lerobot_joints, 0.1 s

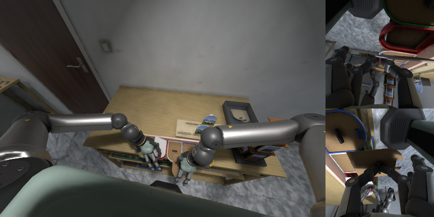R joints 76 31 -109 133 -63 -28 1, 285 -53 92, -1 23 -97, -100 -5 0, 0, tips 0 -11 143, 23 78 145, 0 7 145, -23 78 146. L joints 52 57 -87 124 -46 -8 -36, 322 77 82, -9 -59 -80, 99 1 -12, 0, tips 0 10 144, 23 -78 145, 0 -6 146, -23 -78 145. Torso joints 821. Base. Head 11 50. Camera 130 16 743, 63 12 -77, 19 -98 0
{"right_j1.pos": 76.1, "right_j2.pos": 31.3, "right_j3.pos": -109.1, "right_j4.pos": 132.9, "right_j5.pos": -63.4, "right_j6.pos": -28.0, "right_j7.pos": 0.8, "right_grip.pos": 0, "right_thumb_x.pos": 0.0, "right_thumb_y.pos": -11.1, "right_thumb_z.pos": 143.0, "right_index_x.pos": 23.0, "right_index_y.pos": 78.1, "right_index_z.pos": 145.4, "right_middle_x.pos": 0.0, "right_middle_y.pos": 7.0, "right_middle_z.pos": 144.6, "right_ring_x.pos": -23.0, "right_ring_y.pos": 77.6, "right_ring_z.pos": 145.6, "left_j1.pos": 51.6, "left_j2.pos": 57.2, "left_j3.pos": -87.4, "left_j4.pos": 123.9, "left_j5.pos": -46.0, "left_j6.pos": -8.1, "left_j7.pos": -36.0, "left_grip.pos": 0, "left_thumb_x.pos": 0.0, "left_thumb_y.pos": 9.5, "left_thumb_z.pos": 144.1, "left_index_x.pos": 23.0, "left_index_y.pos": -77.5, "left_index_z.pos": 145.0, "left_middle_x.pos": 0.0, "left_middle_y.pos": -6.4, "left_middle_z.pos": 146.2, "left_ring_x.pos": -23.0, "left_ring_y.pos": -77.8, "left_ring_z.pos": 145.4, "t1.pos": 821.0, "forward.pos": 0.0, "left.pos": 0.0, "turn_left.pos": 0.0, "pan.pos": 11.2, "tilt.pos": 50.0}

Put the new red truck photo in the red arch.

{"right_j1.pos": 76.1, "right_j2.pos": 31.3, "right_j3.pos": -109.1, "right_j4.pos": 132.9, "right_j5.pos": -63.4, "right_j6.pos": -27.9, "right_j7.pos": 0.8, "right_grip.pos": 0, "right_thumb_x.pos": 0.0, "right_thumb_y.pos": -0.1, "right_thumb_z.pos": 138.0, "right_index_x.pos": 23.0, "right_index_y.pos": 78.0, "right_index_z.pos": 145.4, "right_middle_x.pos": 0.0, "right_middle_y.pos": -11.2, "right_middle_z.pos": 135.4, "right_ring_x.pos": -23.0, "right_ring_y.pos": 77.5, "right_ring_z.pos": 145.6, "left_j1.pos": 51.4, "left_j2.pos": 56.9, "left_j3.pos": -87.6, "left_j4.pos": 123.3, "left_j5.pos": -45.8, "left_j6.pos": -8.2, "left_j7.pos": -36.8, "left_grip.pos": 0, "left_thumb_x.pos": 0.0, "left_thumb_y.pos": 2.7, "left_thumb_z.pos": 141.2, "left_index_x.pos": 23.0, "left_index_y.pos": -77.3, "left_index_z.pos": 145.1, "left_middle_x.pos": 0.0, "left_middle_y.pos": 5.3, "left_middle_z.pos": 140.9, "left_ring_x.pos": -23.0, "left_ring_y.pos": -78.5, "left_ring_z.pos": 144.9, "t1.pos": 820.9, "forward.pos": 0.0, "left.pos": 0.0, "turn_left.pos": 0.0, "pan.pos": 11.2, "tilt.pos": 50.0}
